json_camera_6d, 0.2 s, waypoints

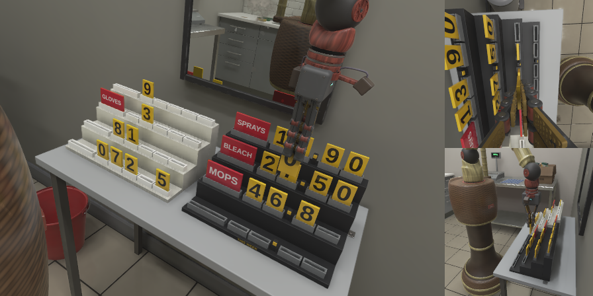R 154 3 638, -15 85 50, -50 37 -78, 5. Base. Camera 1272, 13 -86 -49
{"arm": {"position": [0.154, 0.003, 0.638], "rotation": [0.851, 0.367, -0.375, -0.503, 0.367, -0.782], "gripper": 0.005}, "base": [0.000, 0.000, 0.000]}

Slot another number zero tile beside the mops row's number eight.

{"arm": {"position": [0.201, 0.019, 0.616], "rotation": [0.852, 0.360, -0.380, -0.504, 0.368, -0.781], "gripper": 0.000}, "base": [0.000, 0.000, 0.000]}
